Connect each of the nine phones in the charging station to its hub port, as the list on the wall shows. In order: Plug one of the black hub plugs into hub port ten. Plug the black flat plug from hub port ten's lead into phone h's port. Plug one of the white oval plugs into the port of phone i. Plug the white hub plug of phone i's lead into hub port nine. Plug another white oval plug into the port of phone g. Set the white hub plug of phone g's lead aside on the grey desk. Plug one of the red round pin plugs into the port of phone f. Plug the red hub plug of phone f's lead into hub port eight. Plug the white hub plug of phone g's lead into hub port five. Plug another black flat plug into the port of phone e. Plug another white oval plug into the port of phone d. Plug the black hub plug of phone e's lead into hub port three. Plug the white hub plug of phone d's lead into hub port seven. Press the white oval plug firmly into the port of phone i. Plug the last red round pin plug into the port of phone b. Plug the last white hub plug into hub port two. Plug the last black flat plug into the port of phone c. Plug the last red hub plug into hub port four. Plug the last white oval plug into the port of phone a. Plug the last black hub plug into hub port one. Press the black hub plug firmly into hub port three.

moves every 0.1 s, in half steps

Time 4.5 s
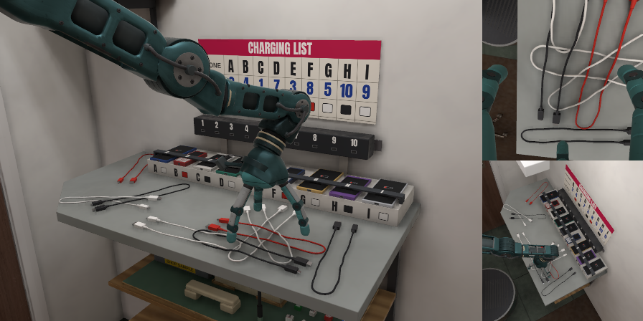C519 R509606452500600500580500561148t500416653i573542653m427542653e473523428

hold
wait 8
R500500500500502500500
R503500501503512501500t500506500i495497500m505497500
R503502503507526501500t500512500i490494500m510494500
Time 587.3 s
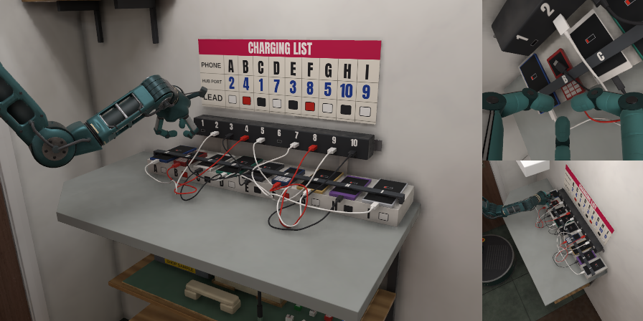C519 R454586560508584554488555417023t500480636i517510637m483510636e394570483

Re512534507
Re512532507
Re512530507
Re510528507
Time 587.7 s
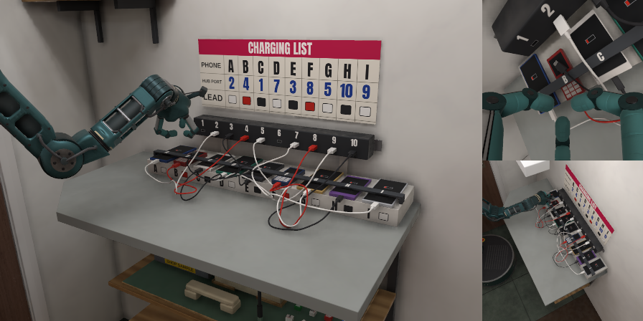C519 R454586560508584554488555417023t500480636i517510637m483510636e397577484

Re510524507
R499500502e508520506
R500502500e505516504
R500502500e503510503
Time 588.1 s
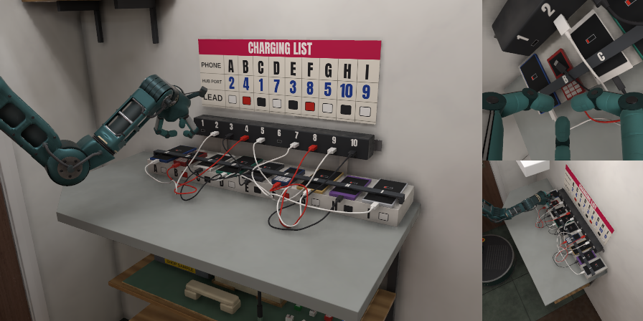C519 R454586560508584554488555417023t500480636i517510637m483510636e399581485

hold
hold
hold
R494504513t500501500
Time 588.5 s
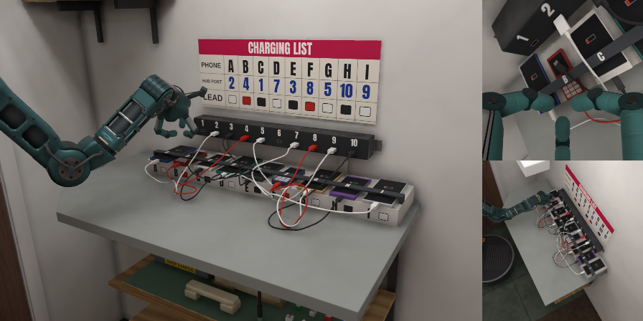C519 R454586560508584554487555417023t500480636i517510637m483510636e399581486

R489510530501500503500
R488520547501500507500
R490530557504498511500
R495538557504498511500
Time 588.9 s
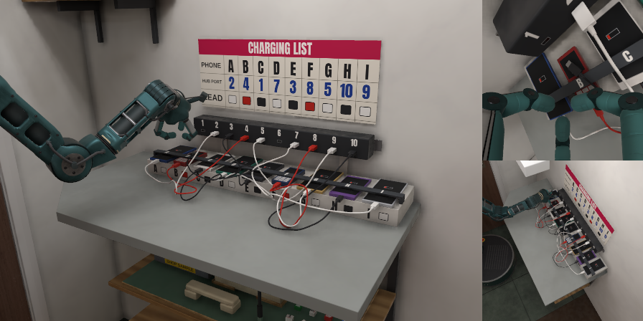C519 R452591571502583555485555418023t500481636i517510637m483510636e399580489

R500542550504498511500
R505540539
R508536527
R506530516
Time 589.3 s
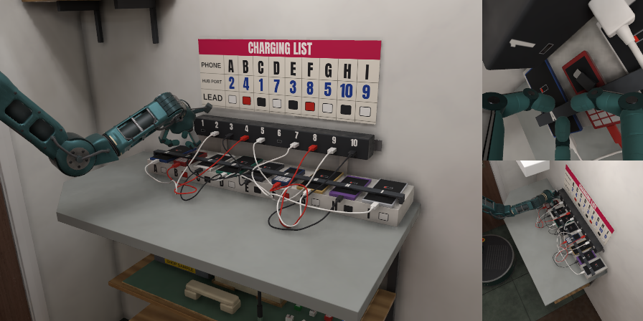C519 R453600579499583556484555418023t500481636i517510637m483510636e400578493

R505520509
R503510503
R502504501
hold
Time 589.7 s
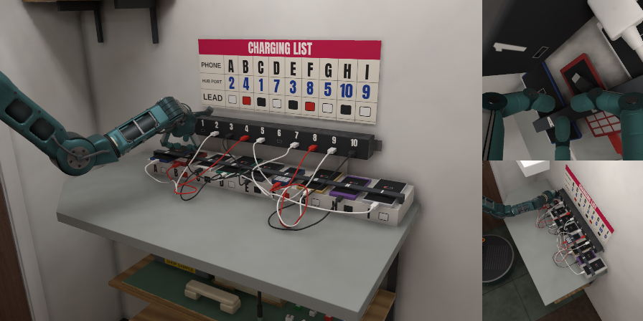C519 R453602580499582557484556419023t500481636i517510637m483510636e400578493

hold
R512500497
R524502495502502501500
R529504493
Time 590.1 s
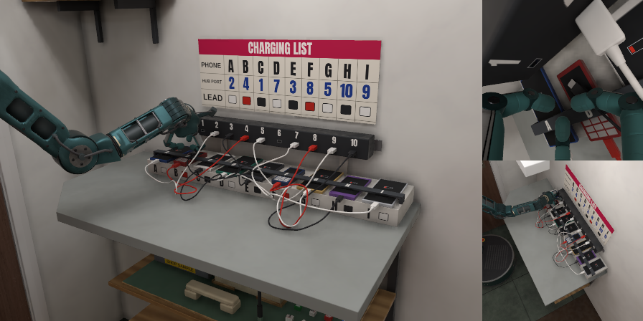C519 R457602579499582557483556419023t500481636i517510637m483510636e401577493

R525510493
R519510495
R514510497
R509514500
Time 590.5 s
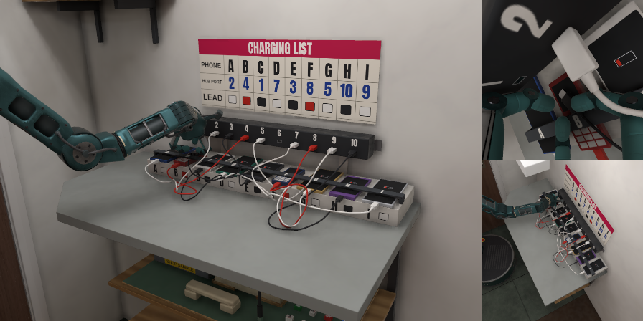C519 R460604578499582557483556419023t500481636i517510637m483510636e404575493

R504516502i499500500
R502514501
R501512503t500503500i497498500m502499500
Rt500505500i495497500m504498500
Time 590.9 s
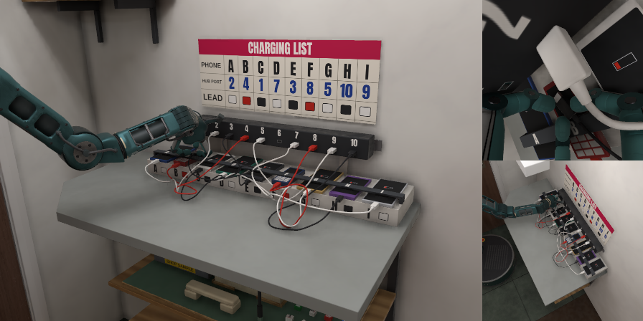C519 R461607578499582557483556419020t500482636i516509637m484509636e404575493

hold
Rt500504500i500500499m499500500
R500502500t500504500i500500499
Rt500504500
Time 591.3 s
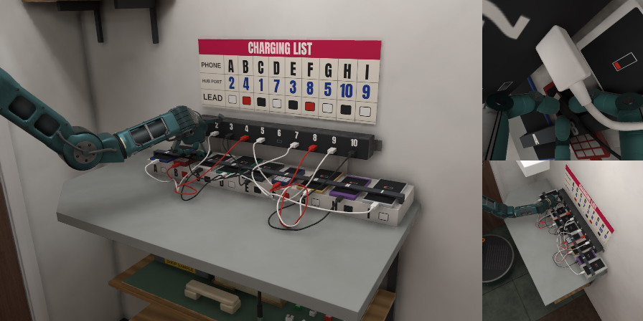C519 R461607578499582557483556419016t500487636i515509637m484509636e404575494

Rt500504500
Rt500504500
Rt500504500
Rt500504500
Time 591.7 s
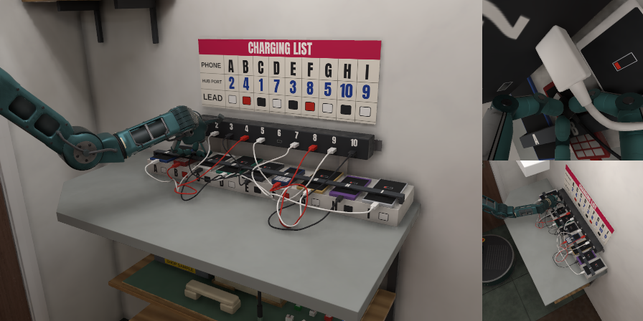C519 R461607578499582557483556419012t500492636i515509637m484509636e404575494

Rt500504500
Rt500505500
Rt500505500
Rt500501499i497498498m502499499
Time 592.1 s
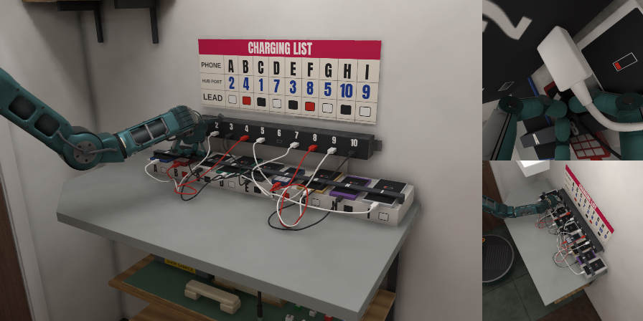C519 R461607578499582557483556419009t500497637i515509637m484509636e404575494

Rt500503498i494497497m505497498
Rt500502498
Rt500503498i494496497m506497497
Ri493496496m507496496
Rt500502498i492495495
Rm508495496
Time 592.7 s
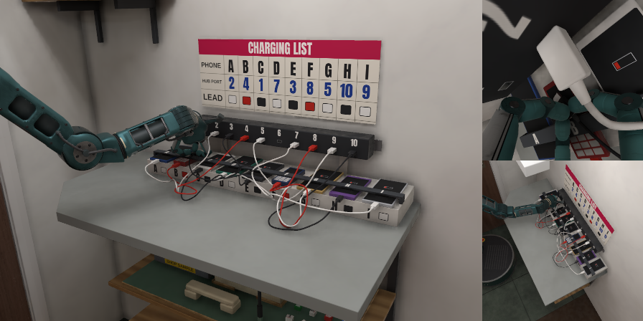C519 R461607578499582557483556419007t500500634i515508637m484509636e404575493

Rt500502499i491495494m509495495
Rt500502499i490494494m510494495
Rt500502499i489494493m510494494
Rt500502499i488493492m511493493
Rt500502498i487493491m512493492
Rt500502499i487492491m513492492
R500500500t500502499i486492490m514492491
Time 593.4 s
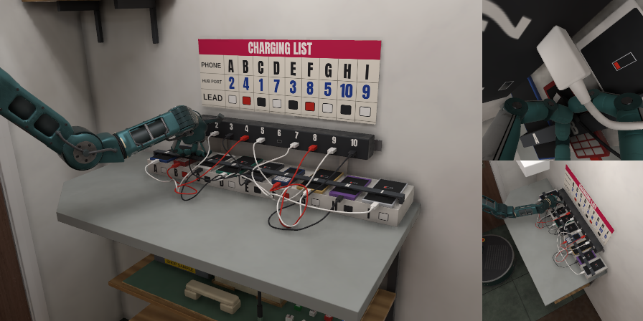C519 R461607578499582557483556419010t500504631i515508637m484509637e404575493

Rt500502499
Ri485491489
hold
Rm515492490
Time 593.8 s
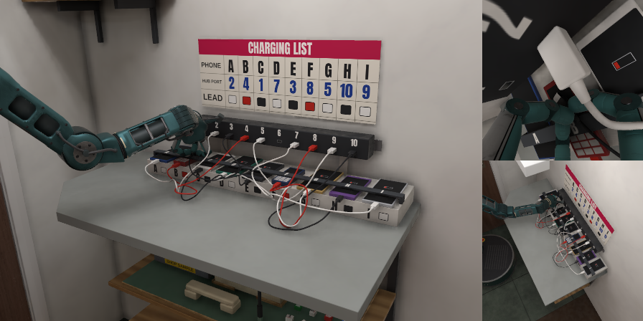C519 R461607578499582557483556419010t500506630i514508637m484509637e404575493

R500502500t500501500
R500506500
R500508500498498499500
R498508499
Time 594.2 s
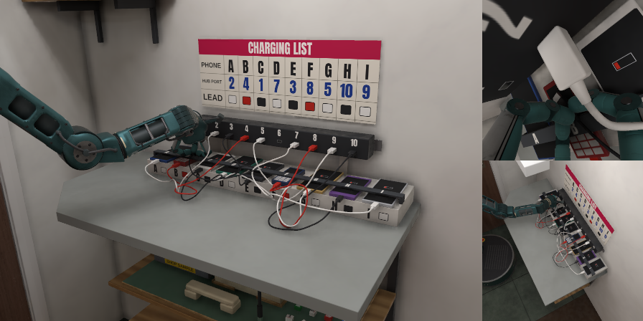C519 R461607578499582557484556419011t500506630i515508637m484509637e405575494

hold
R498508499499500502500
hold
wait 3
R498504499t500501499i483490487m516491488
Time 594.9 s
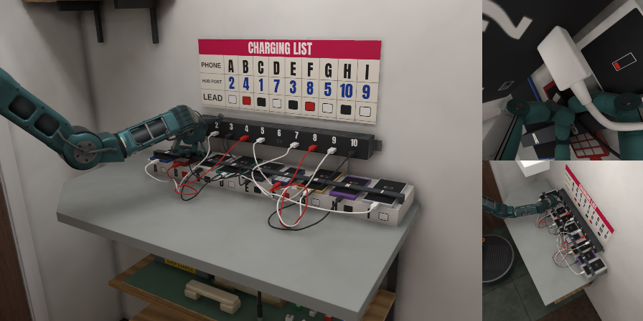C519 R461607578499582557483556419011t500506630i515508637m484509637e405575494

R498500499t500502498i482490486m517490487
R497498501m518490487
R496494500
R488488501t500501500
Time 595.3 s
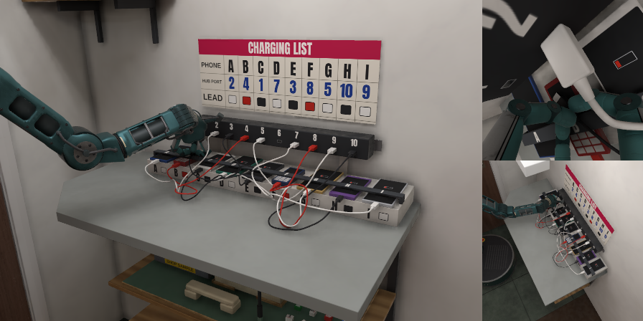C519 R461606578499583556483555419012t500508628i515508638m484509637e404575494

R482484501i481489485
R471474501500502500500i481489485
R468464499501506498500
R475458498501514498500
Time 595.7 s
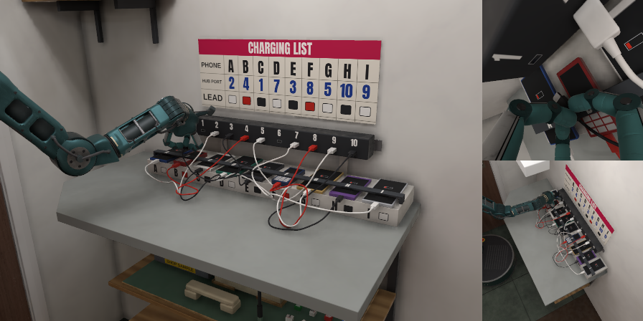C519 R455600578502582557481556419012t500509629i515508638m485509638e400578493

R485456495503522499500
R498460495503528499500
R509466495503530499500
R519472495503530497500
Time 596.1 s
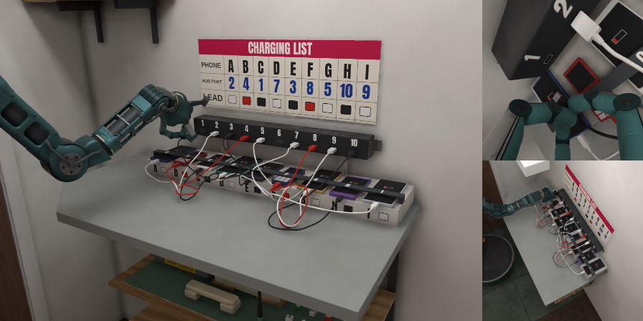C519 R455592577514581557465558426012t500509629i515508638m485509638e395581492

R528478497503528497500
R530490500501522498500
R533498504501514498500
R528504506501508498500
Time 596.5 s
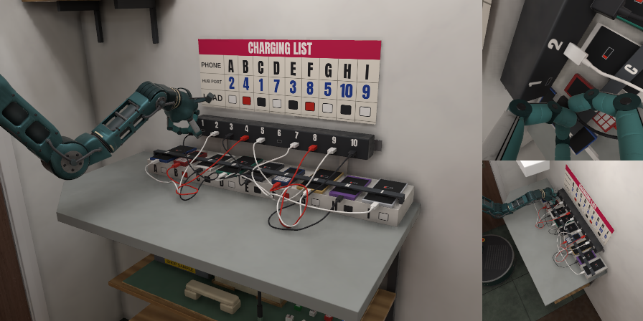C519 R462590577523580555456559433012t500509629i515508638m485509638e395581494

R519506506
hold
hold
hold
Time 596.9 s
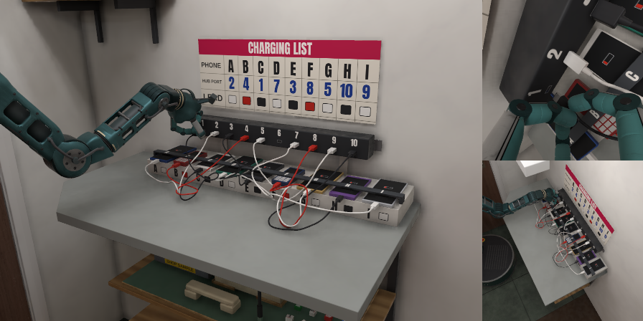C519 R464590578524580555455559433012t500509629i515508638m485509638e396580494

R503498508500502496500i481489484m519489486
R506498516500504491500
R505498513499502493500
R502498510m519489485
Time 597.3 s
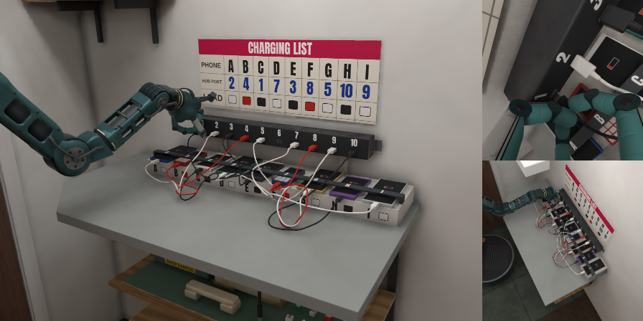C519 R465590580528579554457561433012t500509629i515508638m485509638e396579496

R502498505
R502498501
hold
R502502501
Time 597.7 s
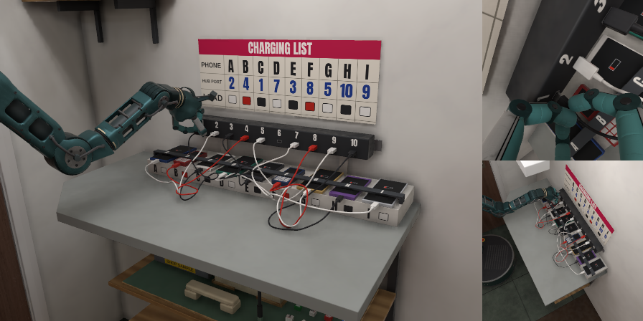C519 R465590581528579554457561433012t500509629i515508638m485509638e396579496

R501502503
R502500505
R502500505
R502500505501500498500
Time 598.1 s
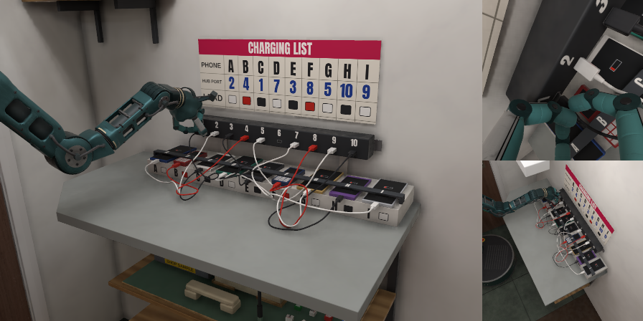C519 R466590581528579554457561433012t500509629i515508638m485509638e396578497

R502500505510500493500
R502500505518500488500
R501500503523500486500
R501500503523500486500
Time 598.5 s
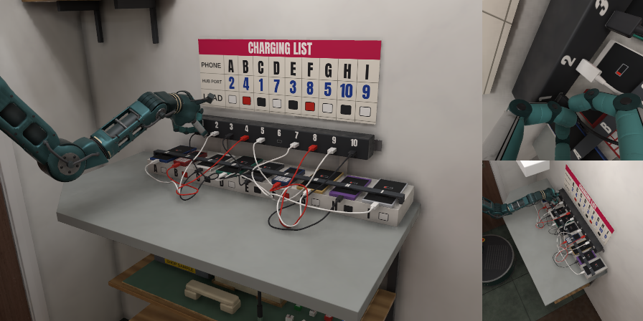C519 R466589581534569564463572442012t500509629i515508638m485509638e393582493

R500500504523500486500
R502500505521500487500
R502500505513500490500
R502500505506500496500
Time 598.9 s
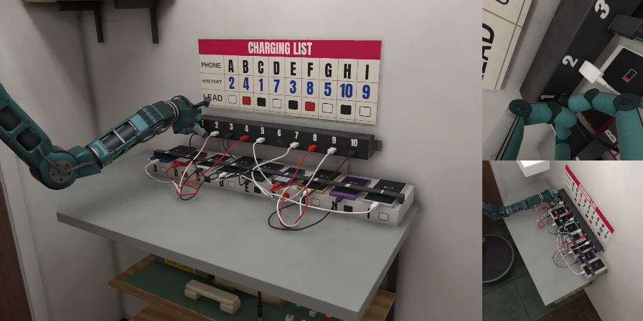C519 R466589582539558571469581451012t500509629i515508638m485509638e390585489

hold
hold
hold
R503502508t500502498i479488482m520488483
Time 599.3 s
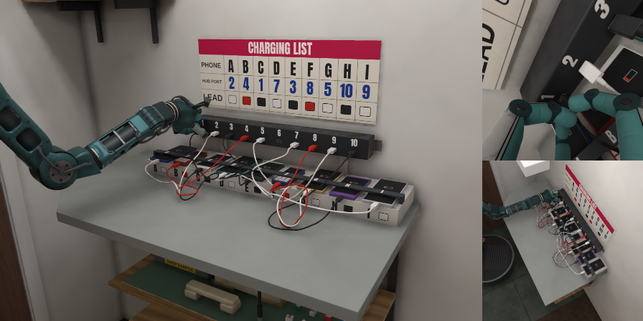C519 R466589582539558571468581451012t500509629i515508638m485509638e390585489

R504502511t500503497i477487480m522488481
R505500513
R507500514t500501499
R508500517
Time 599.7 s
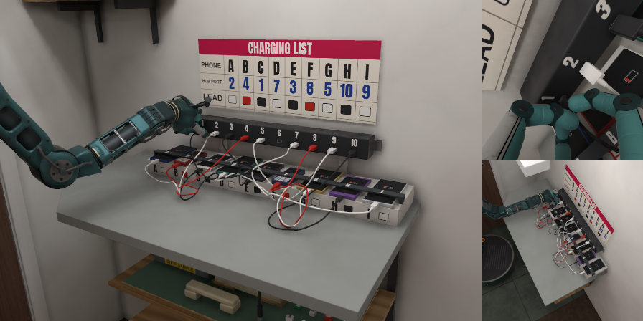C519 R466589582539558571468581451014t500511626i515509638m485509637e390584490

R509500519t500500501
R509502519
R509502519
hold
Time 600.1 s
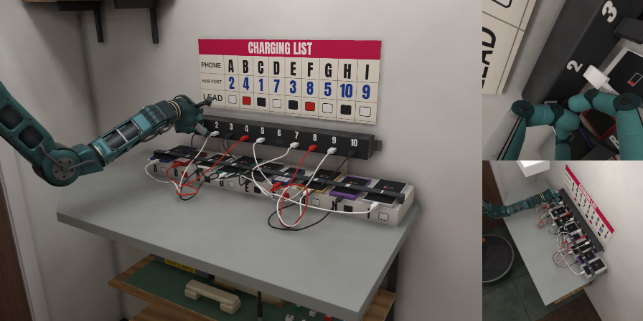C519 R467589583539558571468581451014t500512626i515509638m485509637e391583491

hold
hold
R501500507503500499500t500497502i479488482m520488483
R501500503503500497500t500487506i487493490m512493491
R501500503505500498500t500478509i498499496m502499497
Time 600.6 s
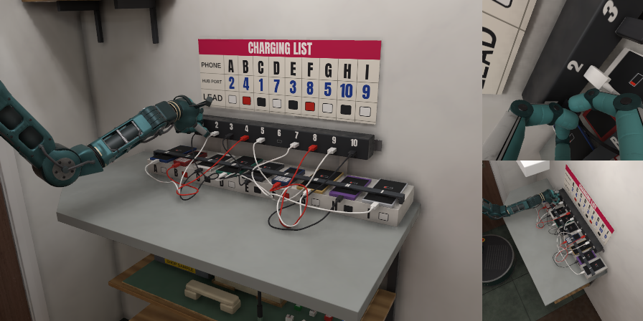C519 R467589583540557572469582452012t500509627i515508638m485509638e391584491

R501498503505500498500t500476509i502501498m498501499
R500498500503500497500t500480505
R497500497503500497500t500484504i502501499
R494502493t500488503i501501500
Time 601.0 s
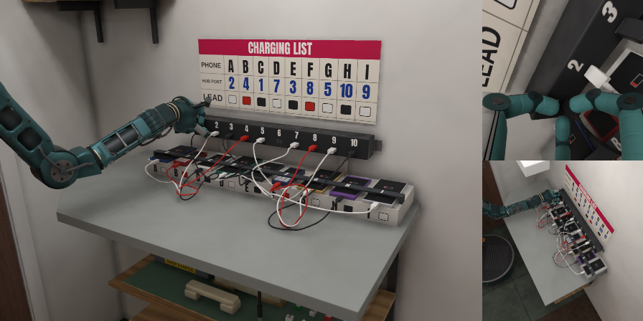C519 R467588583541554574470584455020t500484635i516509636m483510637e390585490

R493502490t500492502
R492500488t500497502
R493500486t500502500
R495500491t500504500
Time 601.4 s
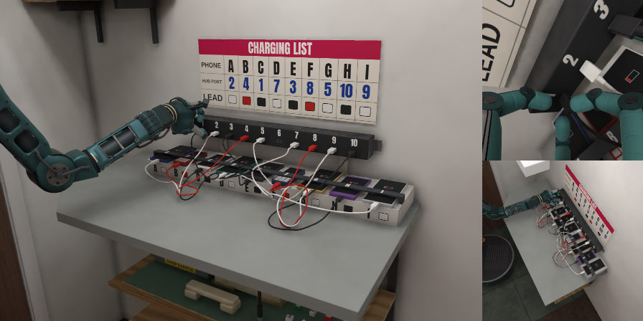C519 R465589581541554574471584455025t500477637i517510636m483510637e388586488

Rt500503499
R500500500
hold
R501498498
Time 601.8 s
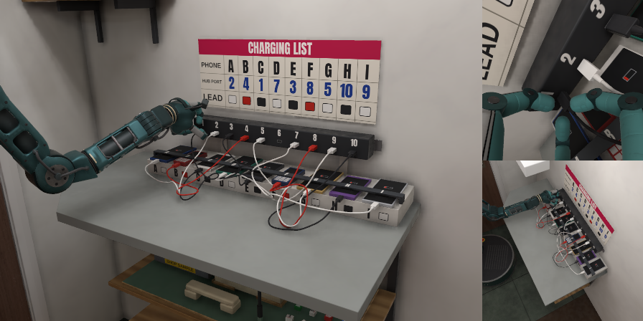C519 R465589580541554574470584455023t500480637i517510636m483510637e388586487

R497492497
R496484494
R494474489
R491464485t500497500i503502501m497501500
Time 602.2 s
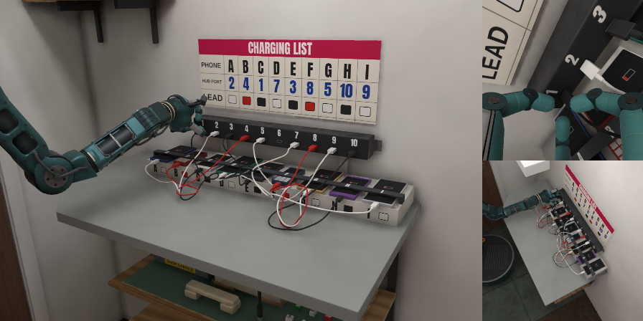C519 R464585579541554574471584455023t500480637i517510636m483510637e387587487

R484460482500498500500t500492500i508504501m493504500
R474460480501494498500t500487501i512507502m489507501
R448462479501490498500
R422466479501488498500
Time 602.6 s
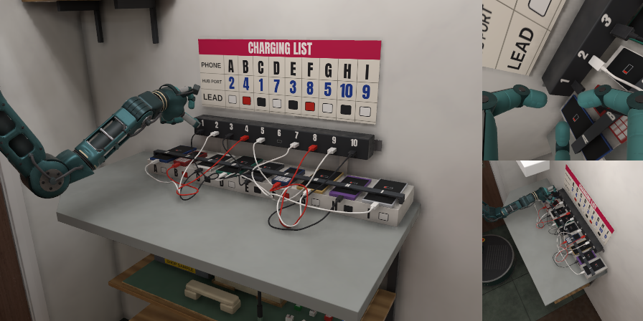C519 R458577575538553575473585454045t500469637i526515638m474515637e385588484

R402476483501486498500
R392484488500486500500
R388488490499486502500
R389488489499484502500
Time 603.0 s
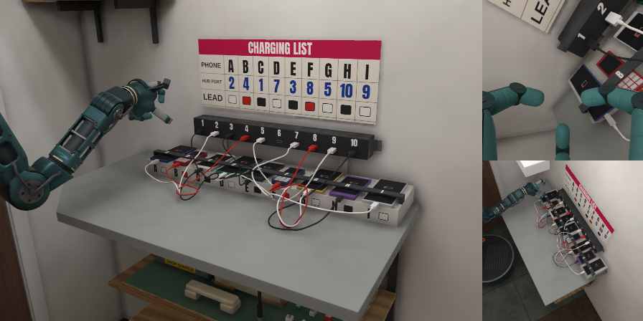C519 R435572571531553579478585452050t500467638i529517638m472516638e374592478

R389490489499484502500
R391490489499484502500
R402492490499486502500
R417492490499486502500
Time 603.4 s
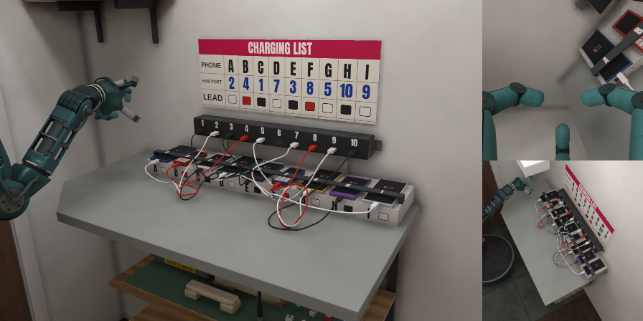C519 R412570569522554581483584449050t500467638i529517638m471516638e365595471

R438494492500490500500
R459496495500492500500
R479498497
R494500499
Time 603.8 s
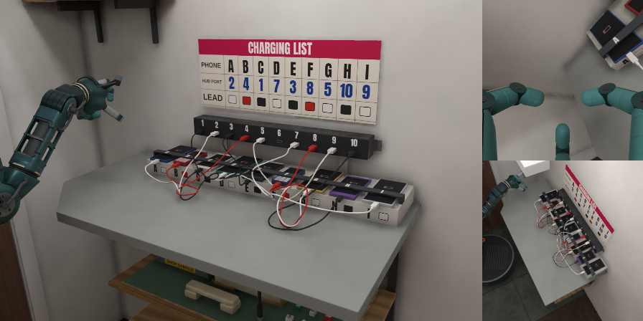C519 R402569567518554582486584448050t500467638i529517638m471516638e362595468

hold
hold
R524502500500504500500t500503499i498499499m502499499
R552504496500508500500t500509499i493496499m507496499
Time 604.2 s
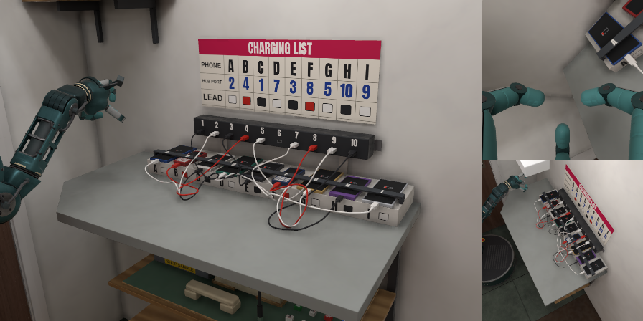C519 R405570567519554582485584448048t500468637i528516638m472516637e363595468

R581506494500510500500t500512499i490494499m510494499
R603508490499512497500i491495499m510494499
R619508489499514497500t500506499m505497499
R623510488499514497500t500500499i499499499m501500499
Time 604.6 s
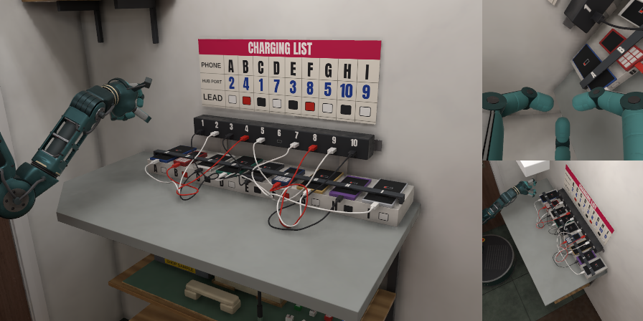C519 R428571565527554580481584449026t500479636i519511637m482510636e369594473

R624510487501514498500t500503498i495497497m504498497
R624510487501516498500t500499501i498499500m502499501
R625510485499516497500t500500499i497498499m502499499
R623510484499514497500t500505498i492496496m507496496
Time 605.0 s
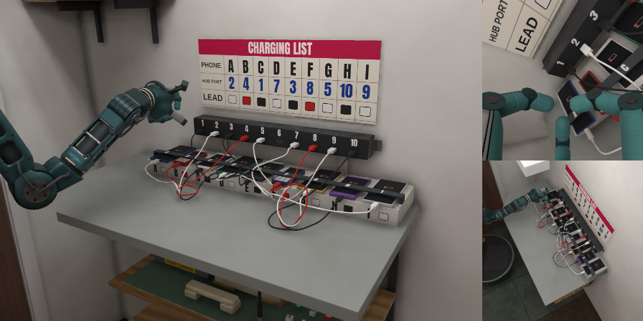C519 R452573563534554577477584451022t500479636i516509636m484509636e381591477

R623512484499514497500t500501500i499499500m501499500
R619516487498514499500t500504499i496498498m505497498
R605526496498512499500t500498502i505503503m496502503
R582534503498512499500i504502502
